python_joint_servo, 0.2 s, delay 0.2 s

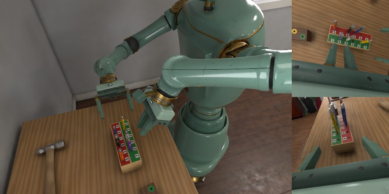R joints 73 9 -63 80 -96 56 -61, 533 157 76, -4 92 -39, 100 5 1, 105. L joints 1 123 17 133 -108 63 -134, 473 319 154, 49 2 -87, 4 -100 0, 19. Torso joints 234. Camera 540 654 620, -17 -69 -70, -96 28 -4
right.servo_j([1.274, 0.163, -1.108, 1.392, -1.682, 0.984, -1.056])
right.gripper.move(0.105)
left.servo_j([0.009, 2.152, 0.297, 2.319, -1.886, 1.091, -2.347])
left.gripper.move(0.019)
torso.move(0.234)

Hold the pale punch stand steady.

right.servo_j([1.238, 0.060, -1.131, 1.254, -1.676, 0.940, -1.133])
left.servo_j([-0.214, 2.203, 0.355, 2.215, -1.953, 0.970, -2.253])
